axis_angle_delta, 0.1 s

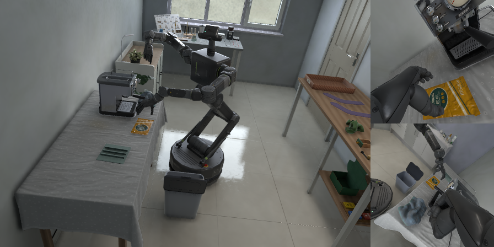R 307 -391 1063, -1 -1 -100, 57 82 -1, 0, tips 21 44 80, 17 48 124, 6 44 74, -10 40 66, -22 39 60. L 606 -23 860, 9 -10 -99, -82 56 -12, 80, tips 15 1 124, 21 -94 126, 4 -94 125, -13 -95 121, -28 -96 107. Base. Camera 1625 1412 1887, -60 -60 -53, -75 66 10

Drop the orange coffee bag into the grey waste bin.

right position: 0.0 0.0 0.0; thumb: 0.0 0.0 0.0; index: 0.0 0.0 0.0; ring: 0.0 0.0 0.0; little: 0.0 0.0 0.1
left position: 1.1 0.2 -1.2; rotation: 0.39 0.26 -0.88 9.0; thumb: 0.0 0.0 0.0; index: 0.0 0.0 0.0; middle: 0.0 0.0 0.0; ring: 0.0 0.0 0.0; little: -0.1 0.0 -0.1
